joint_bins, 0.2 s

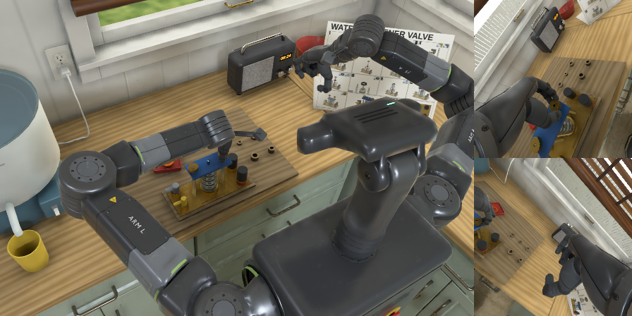R joints 99 67 -73 111 -98 81 -147, 459 -291 303, 0 1 -100, 98 21 0, 31, tips 16 15 107, 16 78 108, 6 44 74, -10 40 66, -21 39 60. L joints 99 21 -102 104 -116 58 -119, 469 -35 151, 0 1 -100, -85 53 1, 20, tips 15 -29 124, 24 -65 125, 6 -64 125, -10 -41 57, -21 -41 52. Torso joints 355. Base. Camera -178 337 994, 55 -36 -75, -50 -87 5

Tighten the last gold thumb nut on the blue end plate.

126 129 127 129 127 126 128 82 128 128 128 128 128 128 128 128 128 128 128 128 128 128 128 138 131 110 116 174 86 50 57 128 134 130 128 125 129 128 125 129 128 128 128 128 128 129 131 128 128 128
